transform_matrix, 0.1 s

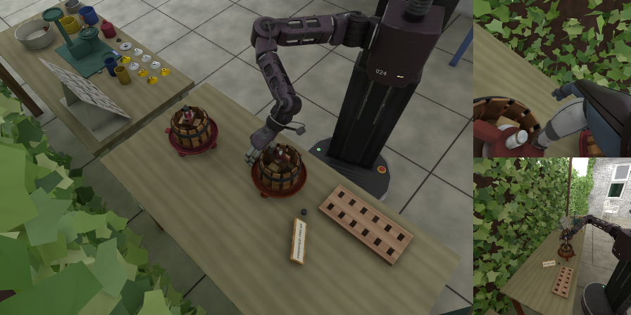R 542 -309 192, 9 -5 -100, 86 -50 10, 77, tips 14 0 104, 20 90 104, 6 90 105, -9 34 56, -18 34 49. Base. Camera 1086 -84 1082, -47 -28 -83, -42 90 -7
matrix: 0.503 0.860 0.087 0.542 0.864 -0.501 -0.049 -0.309 0.002 0.100 -0.995 0.192; gripper: 0.077; thumb: 0.014 0.000 0.104; index: 0.020 0.090 0.104; middle: 0.006 0.090 0.105; ring: -0.009 0.034 0.056; little: -0.018 0.034 0.049
base: 0.000 0.000 0.000

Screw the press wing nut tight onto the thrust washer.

matrix: 0.500 0.862 0.089 0.536 0.866 -0.497 -0.053 -0.305 -0.001 0.103 -0.995 0.190; gripper: 0.081; thumb: 0.012 -0.007 0.103; middle: 0.006 0.091 0.105; ring: -0.009 0.033 0.055; little: -0.018 0.033 0.049
